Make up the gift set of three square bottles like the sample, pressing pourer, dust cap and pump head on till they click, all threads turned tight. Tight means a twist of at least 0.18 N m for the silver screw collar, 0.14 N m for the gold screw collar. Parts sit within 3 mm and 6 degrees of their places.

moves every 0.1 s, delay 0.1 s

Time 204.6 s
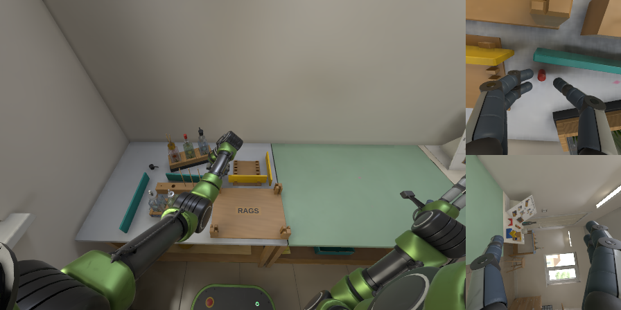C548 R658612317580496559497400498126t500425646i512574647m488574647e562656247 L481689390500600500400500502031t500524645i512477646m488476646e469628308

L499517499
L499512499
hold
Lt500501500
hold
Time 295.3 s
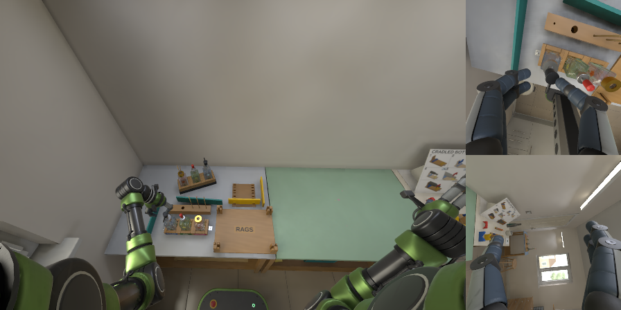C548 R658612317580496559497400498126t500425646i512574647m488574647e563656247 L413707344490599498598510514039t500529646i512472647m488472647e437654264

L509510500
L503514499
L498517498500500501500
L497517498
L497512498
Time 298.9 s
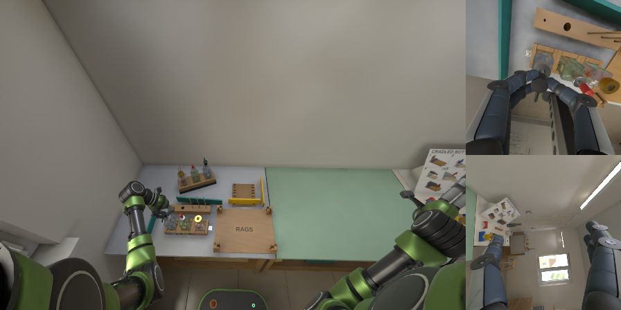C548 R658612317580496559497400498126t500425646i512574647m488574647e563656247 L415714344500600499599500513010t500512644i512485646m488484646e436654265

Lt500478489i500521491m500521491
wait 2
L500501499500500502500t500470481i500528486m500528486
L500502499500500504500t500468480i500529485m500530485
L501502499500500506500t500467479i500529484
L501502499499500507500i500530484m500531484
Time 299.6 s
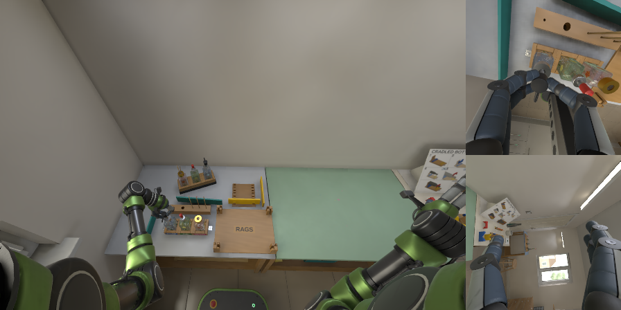C548 R658612317580496559497400498126t500425646i512574647m488574647e563656247 L415714344500600499599500513010t500511644i512485646m488484646e435654265

L501502499499500507500
L501502499499500506500
L501504499
L500506499
L500508499
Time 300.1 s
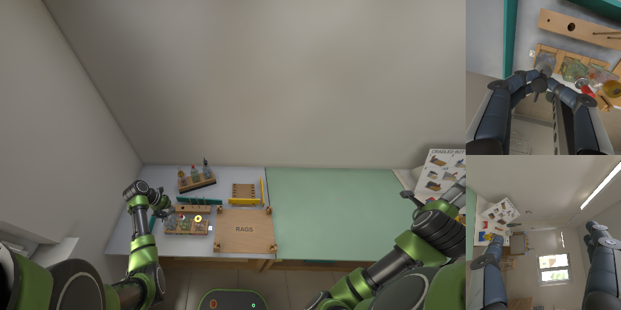C548 R658612318580496559497400498126t500425646i512574647m488574647e562656247 L415714344491600498599509513010t500511644i512485646m488484646e437654264

L499510498500500501500
L499510498t500468480
hold
hold
Lt500468478i500529485m500530485
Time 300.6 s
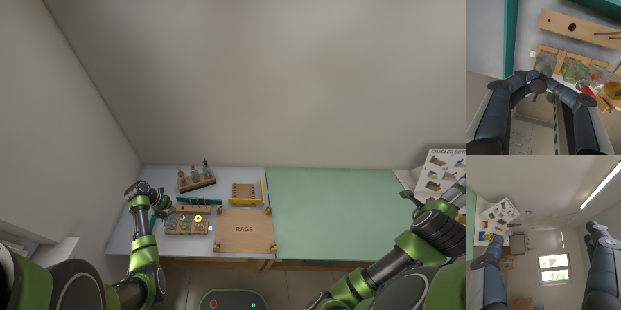C548 R658613318580496559497400498126t500425646i512574647m488574647e562656248 L415715345490599499599510513009t500510643i512485646m488484646e437655264

hold
hold
L499507499499500501500
L499507499499500503500t500470481
L499507499499500505500
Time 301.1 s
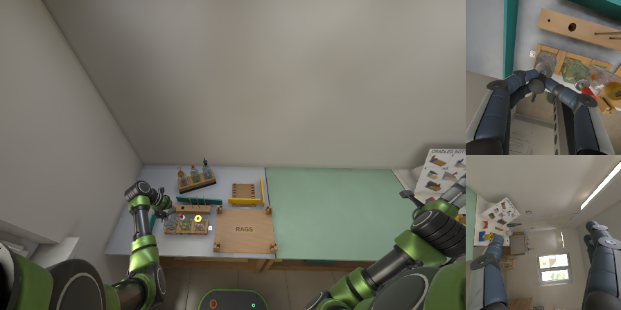C548 R658613318580496559497400498126t500425646i512574647m488574647e562656248 L415715345490599498599510513009t500509642i512484646m488482646e437655264

L499508498499500507500
L500508498499500508500
L499508498499500507500
L499508498499500506500
L499508498499500504500
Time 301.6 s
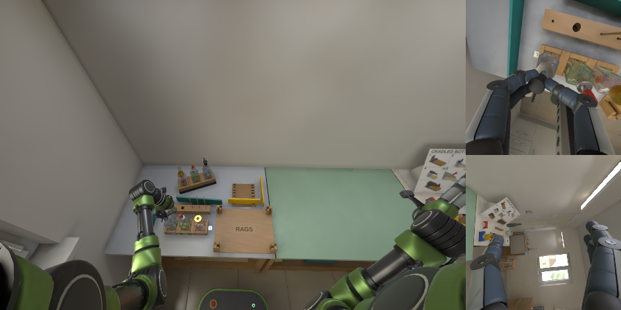C548 R658613318580496559497400498126t500425646i512574647m488574647e562656248 L415715345481598497597519513009t500509642i512484646m488482646e438655263

L498510498
L498512498
L498513498
hold
hold
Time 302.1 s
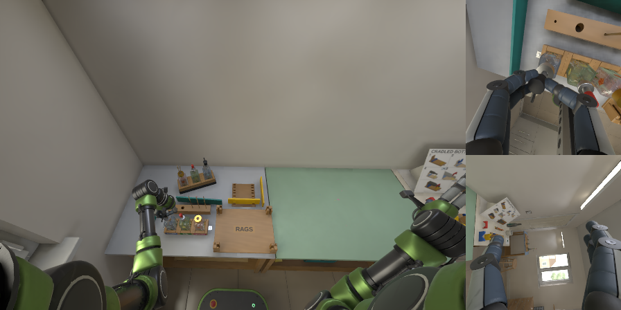C548 R658613318580496559497400497126t500425646i512574647m488574647e562656248 L415716345477597497597523513008t500508641i512483646m488482646e438655263

L498508498500500500500
hold
hold
L498506498t500477487i500524490m500524490
L499504499t500492497i500509498m500509498
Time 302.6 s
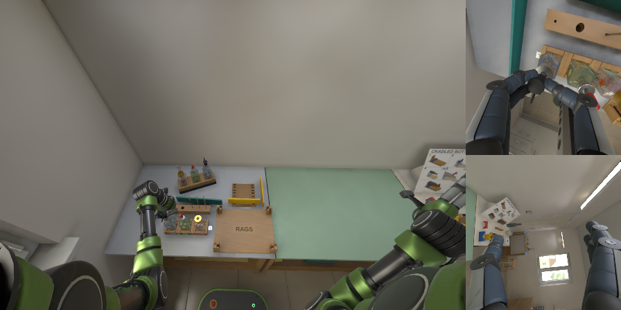C548 R658613318580496559497400498126t500425646i512574647m488574647e562656248 L415717345477597497596523513008t500508641i512483646m488482646e439655263

L499503499t500501500i500499500m500499500
L499502499t500502500i500499500m500499500
L499501499t500503500i500498499m500498499
Lt500504500i500497499m500497499
Lt500515503i500491500m500490500
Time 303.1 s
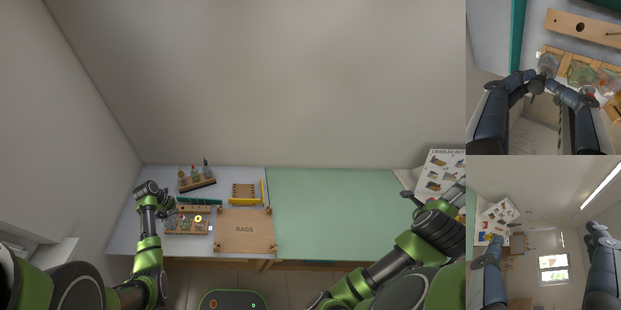C548 R658612318580496559497400498126t500425646i512574647m488574647e563656247 L416717344477597497597523512015t500511641i512480646m488479646e439655262

Lt500519503i500491500m500490500
Lt500514503i500495500m500495500
Lt500506501m500499500
Lt500501501m500502500
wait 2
L499499499500501497500
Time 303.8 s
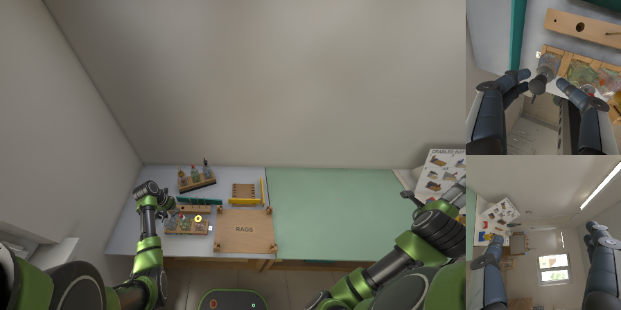C548 R658612317580496559497400498126t500425646i512574647m488574647e563656247 L416717344477597497597523513040t500529645i512472646m488472646e439655262

L498498499501501494500
L497496499501502490500
L497496498502502488500
L497495498502503487500
L497496498502502487500
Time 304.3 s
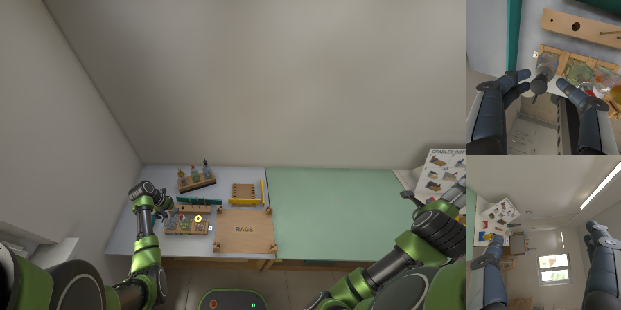C548 R658612317580496559497400498126t500425646i512574647m488574647e563656247 L416716344485599498598515511040t500529645i512472646m488472646e438655263

L497496499501502489500
L498497499501502492500
L498498499500501495500
hold
hold
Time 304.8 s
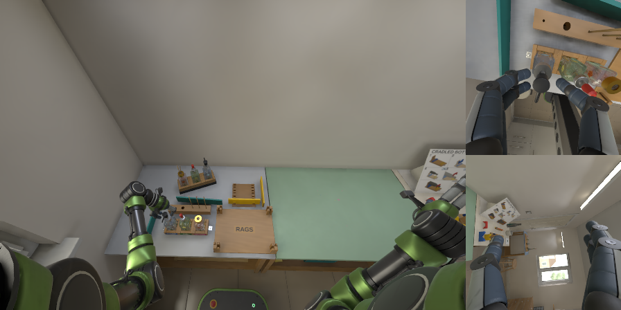C548 R658612317580496559497400498126t500425646i512574647m488574647e563656247 L415715344499600500600501508040t500529645i512472646m488472646e436654265

L500499499
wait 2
Lt500495500i500504500m500504500
hold
Lt500495500i500504500m500504500
Lt500495500i500504500m500504500
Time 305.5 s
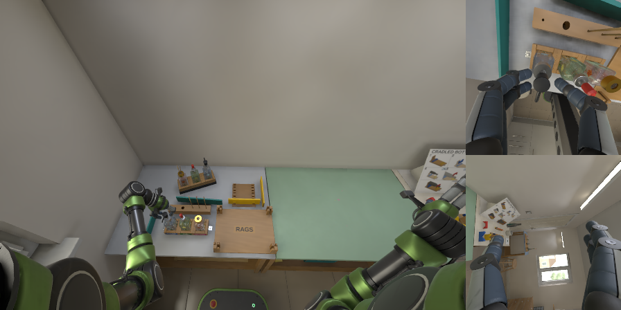C548 R658612317580496559497400498126t500425646i512574647m488574647e563656247 L415715344500600500600500508034t500526645i512475646m488475646e435654265

Lt500495500i500504500m500504500
Lt500495500i500504500m500504500
Lt500495500i500504500m500504500
Lt500495500i500504500m500504500
Lt500495500i500504500m500504500
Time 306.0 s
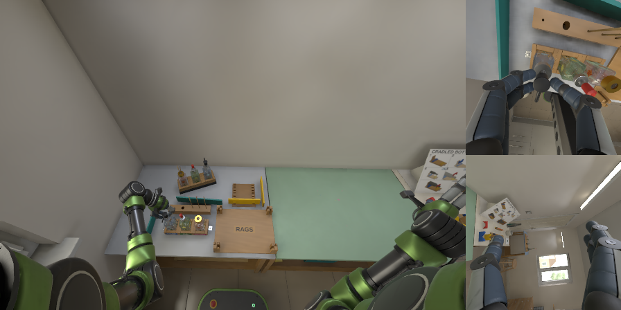C548 R658612317580496559497400498126t500425646i512574647m488574647e563656247 L415715344500600500600500508021t500518645i512480646m488480646e435654265

Lt500495500i500504500m500504500
Lt500501500i500504500m500501500
Lt500497499i500501500m500501500
Lt500492496i500504498m500505498
Lt500487495i500507497m500508497
L500500499501499500500t500490497i500506498m500507498
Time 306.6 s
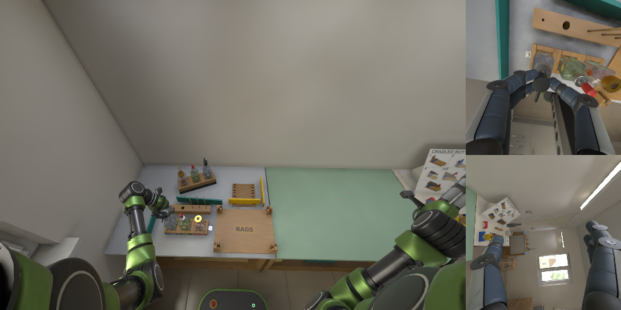C548 R658612317580496559497400498126t500425646i512574647m488574647e563656247 L415715344500600500600500509014t500514645i512484646m488483646e435654265

L500500499501496500500t500492497i500506498
L500500499500494500500t500492497m500507498
L500500499500493500500i500507498
L500500499500494500500t500491496
Lm500508497
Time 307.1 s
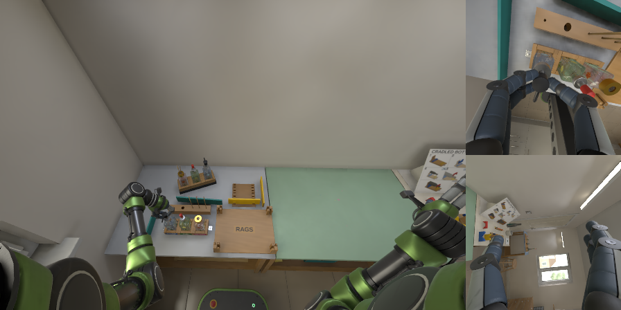C548 R658612317580496559497400498126t500425646i512574647m488574647e563656247 L415715344500600500599500513013t500514645i512484646m488483646e436654264

Lt500490496i500508497m500509497
Lt500489495i500509496m500510496
hold
Li500509497
hold
L500499499
L502496498500498500500
L502495498
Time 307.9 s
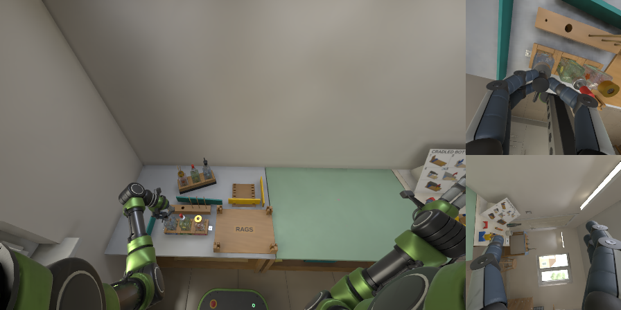C548 R658612317580496559497400498126t500425646i512574647m488574647e563656247 L415715344500600500599500517012t500513645i512484646m488484646e436654264

hold
hold
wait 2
L500500499
L500502499
L500503499
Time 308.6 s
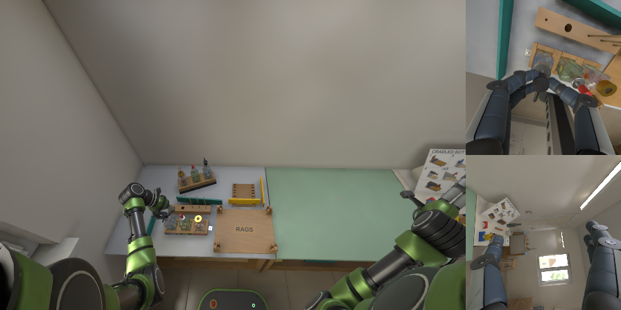C548 R658612317580496559497400498126t500425646i512574647m488574647e563656247 L416714344500600500598500518012t500513645i512484646m488484646e436654263

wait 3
Lt500492497i500507498m500507498
Lt500497499i500502499m500502499
Lt500501500i500499500m500499500
Lt500502500i500498500m500498500
Lt500503500i500497500m500497500
Lt500504500i500496500m500496500
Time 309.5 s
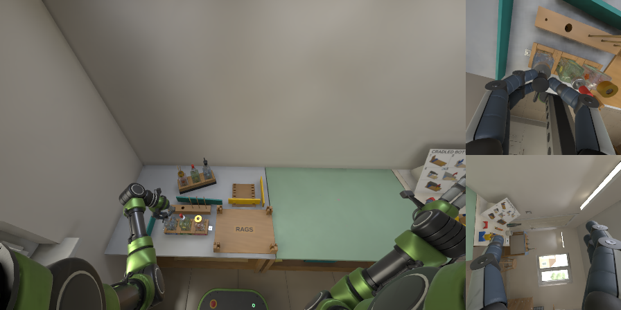C548 R658612317580496559497400498126t500425646i512574647m488574647e563656247 L416715344500600500598500518016t500515645i512483646m488482646e436654263

L500499499t500512500i500488500m500489500
Lt500511500i500490500m500492500
Lt500508500i500494500
Lt500504500i500499500
hold
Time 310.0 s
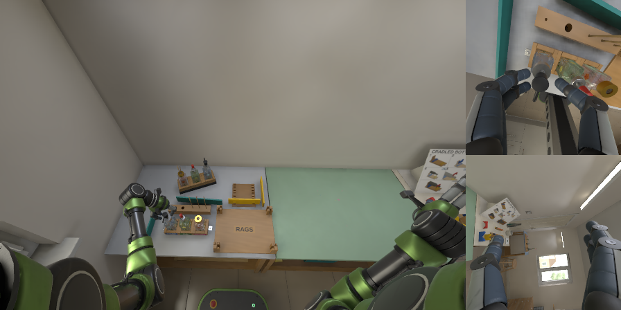C548 R658612317580496559497400498126t500425646i512574647m488574647e563656247 L416715344500600500598500518039t500528645i512472646m488472646e436654263

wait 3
L500487499
L501474500501499500500
L508460502505497503500
L516452504510494507500
L527448507516491513500
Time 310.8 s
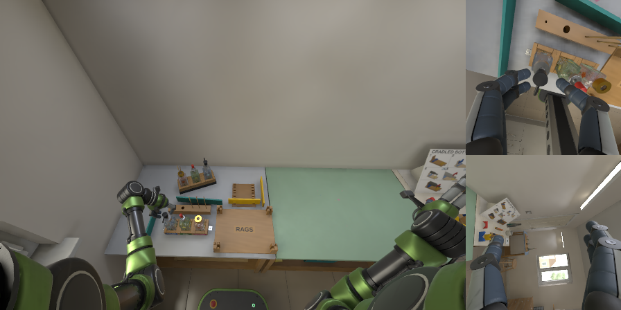C548 R658612317580496559497400498126t500425646i512574647m488574647e563656247 L416709344499600501598501519040t500529645i512472646m488472646e437655262

L535445510521488517500
L541444512525486519500
L543443513527485520500
L544443514528485521500
L544444515529485521500
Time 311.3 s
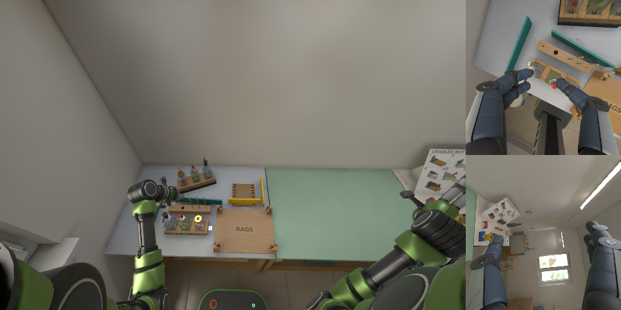C548 R658612317581496559497400498126t500425646i512574647m488574647e562656247 L428688349476594525592514536040t500529645i512472646m488472646e444657248

L545445516529485521500
L545446516530485521500
L546446516530485522500
L546446516530485522500
L546446517530485522500
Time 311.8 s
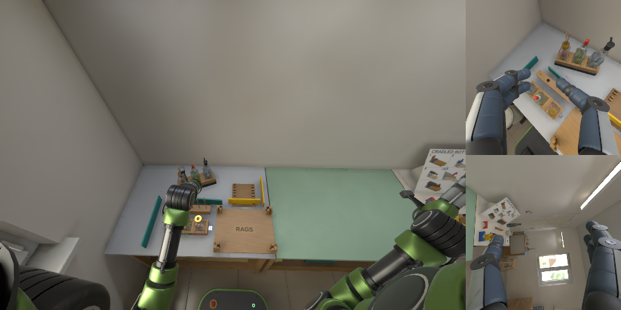C548 R658612318581496559497400498126t500425646i512574647m488574647e563656247 L443669356447571545578521558040t500529645i512472646m488472646e444657241

L546447517530485522500
L543450516528485521500
L539454514526487520500
L532462511522489516500
L524471508517492512500
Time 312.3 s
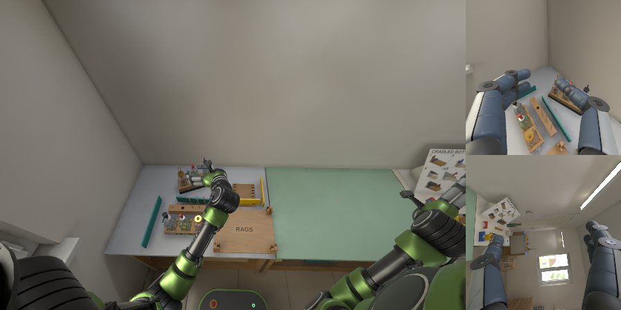C548 R658612318580496559497400498126t500425646i512574647m488574647e562656247 L461647363419529551557514581040t500529645i512472646m488472646e450656252

L514482505511495508500
L506490502
L501496500502499502500
hold
hold
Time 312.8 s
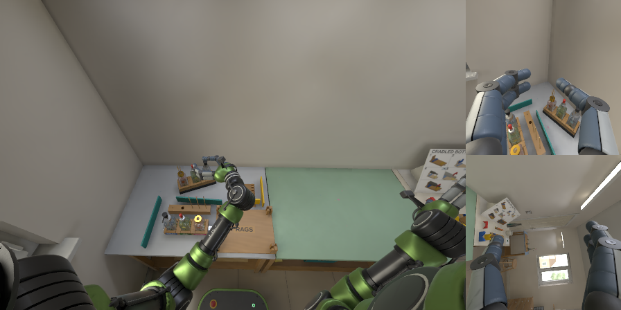C548 R658612317580496559497400498126t500425646i512574647m488574647e562656247 L467639366413512548549507587040t500529645i512472646m488472646e455655258

hold
hold
hold
L498499498
L497499498
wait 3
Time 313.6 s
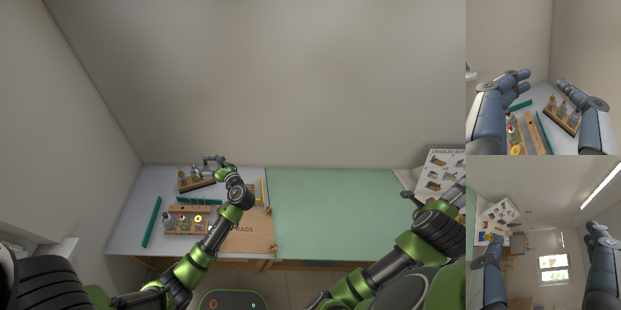C548 R658612317580496559497400498126t500425646i512574647m488574647e562656247 L467639366413512548549507587040t500529645i512472646m488472646e455655258

hold
R499500499 L499501499
R499503499e500504500 L499504499e500503501
R499507498e500508500 L499508499e500508501
R499513498e500514500 L499513499e500514501
R499518498e501520501 L499518499e501520501
R499523499e501525500 L499524499e500525501
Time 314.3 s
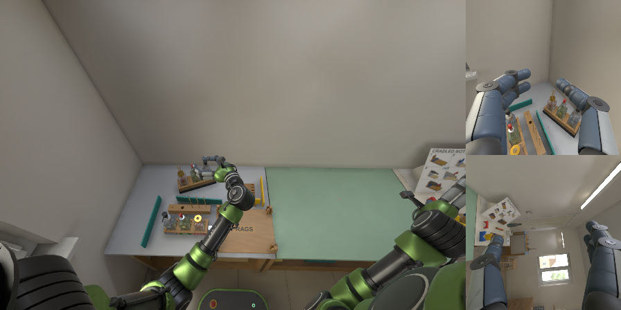C548 R658613317580496559497400498126t500425646i512574647m488574647e562657247 L467639366413512548549507587040t500529645i512472646m488472646e455656258

R498528499e499528499 L499529499e500528500
R498533499e497529498 L499534499e499529499
R498533499e496530497 L498534499e499529499
R499531499e498529499 L498531499e500529500
R499528499e500529500 L498529499e500529500
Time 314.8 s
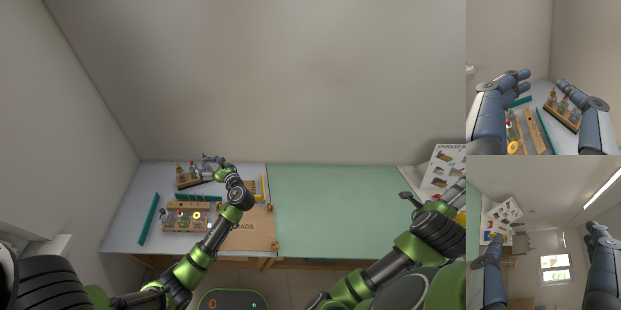C548 R658614317580496559497400498126t500425646i512574647m488574647e561656246 L467640366413512548549507587040t500529645i512472646m488472646e455655258

R499528499e500529500 L499528499e500529501
R499528499e500529500 L499529499e500529500
R499529499e499529500 L499529499e500529500
R499528498e500529500 L499528498e500529500
R499529498e500529500 L499529498e500529500
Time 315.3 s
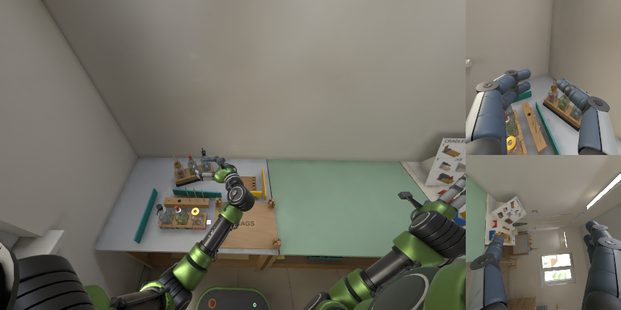C548 R658614317580496559497400498126t500425646i512574647m488574647e561656246 L467641366413512548549507587040t500529645i512472646m488472646e455655258

R499528498e500529500 L499528498e500529501
R499527499e501529501 L499528499e501529501
R499528499e500529500 L499529499e501529501
R499527499e501529501 L499528499e501529501
R498527499e501529501 L499528499e501529501
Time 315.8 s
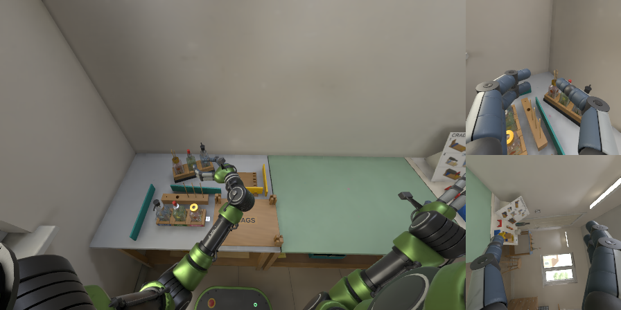C548 R658614317580496559497400498126t500425646i512574647m488574647e561658246 L467641366413512548549507587040t500529645i512472646m488472646e455656258

R498528499e500529500 L499528499e500529501
R499527499e501529501 L499528499e501529501
R499528499e500529500 L499528499e500529501
R499528499e500529500 L499529499e500529500
R499529499e500529500 L499529499e500529500
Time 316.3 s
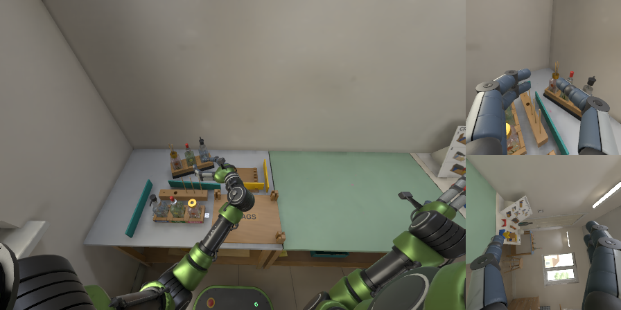C548 R658614317580496559497400498126t500425646i512574647m488574647e561656246 L467641366413512548549507587040t500529645i512472646m488472646e455655258

R499528499e500529500 L499529499e500529500
R499528499e500529500 L499528499e500529501
R499528499e500529500 L499528499e500529501
R499528499e500529500 L499528499e500529501
R499527499e501529501 L499527499e500529501
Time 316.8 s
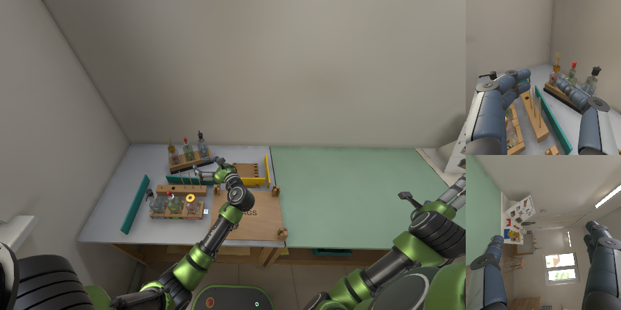C548 R658614317580496559497400498126t500425646i512574647m488574647e561656246 L467641366413512548549507587040t500529645i512472646m488472646e455655258

R499527499e501529500 L499528499e500529501
R499527499e500529500 L499528499e500529501
R499526499e501529501 L499527499e500529501
R499523499e503529502 L499524499e501529501
R499518499e505525503 L499519499e501526502
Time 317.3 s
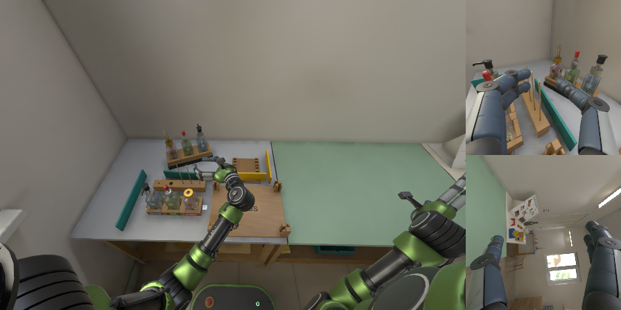C548 R658614318580496559497400498126t500425646i512574647m488574647e561656246 L467640366413512548549507587040t500529645i512472646m488472646e455655258

R499513499e504519503 L499513499e501519502
L499507499
L499503499
hold
hold
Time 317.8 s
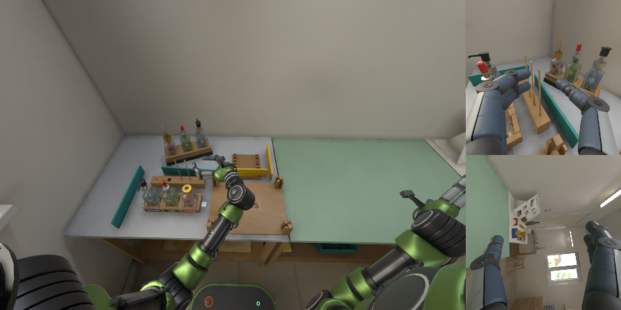C548 R658612318580496559497400498126t500425646i512574647m488574647e563656247 L467639366413512548549507587040t500529645i512472646m488472646e455655258

Lt500495500i500492500m500492500
Lt500495502i500491501m500491501
Lt500488497i500491501m500491501
Lt500487496i500492500m500492500
Lt500487496
Lt500490497
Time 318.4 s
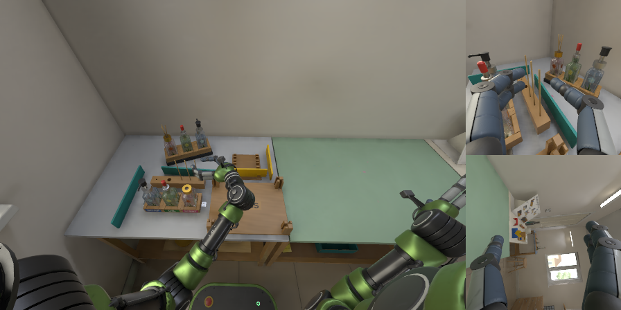C548 R658612318580496559497400498126t500425646i512574647m488574647e563656247 L467639366413512548549507587038t500518643i512462647m488462647e455655258

Lt500491497i500499500
Lt500491497
Lt500492497
Lt500492498
Lt500492497
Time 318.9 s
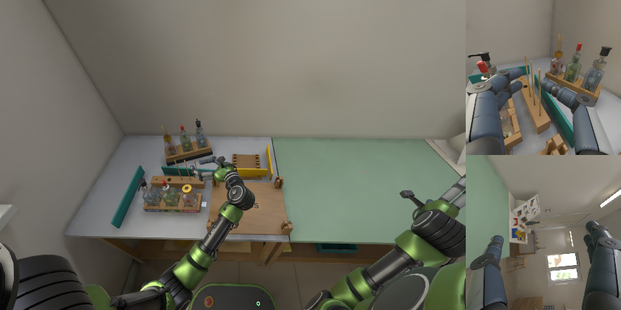C548 R658612318580496559497400498126t500425646i512574647m488574647e562656247 L467639366413512548549507587027t500503639i512459647m488459647e455655258

Lt500492497
Lt500492497
Lt500493497
L499500500
L497502504
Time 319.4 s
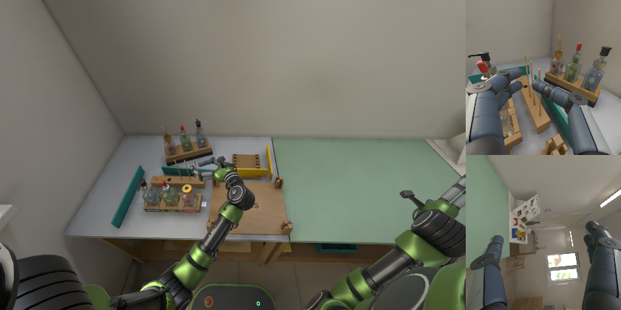C548 R658612318580496559497400498126t500425646i512574647m488574647e562656247 L467639366413512548549507587015t500491634i512459647m488459647e455655258

L495504509501500501500t500499499
L493504513
L492504514
L491502512
L491502508
